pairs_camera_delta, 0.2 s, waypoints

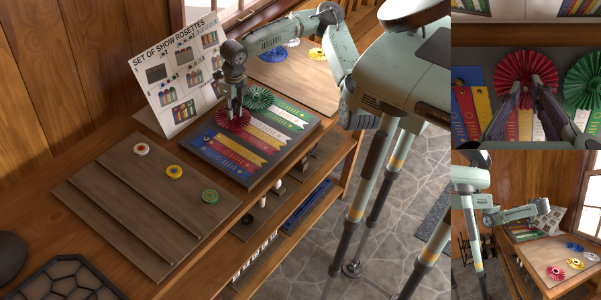R 27 -132 1613, 0 69 72, 65 -55 52, 20. Base. Camera 1132, 0 -69 -72

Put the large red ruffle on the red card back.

position x=+0 y=+0 z=+0 grip=+10 | base forward=+0 left=+0 turn_left=+0.0
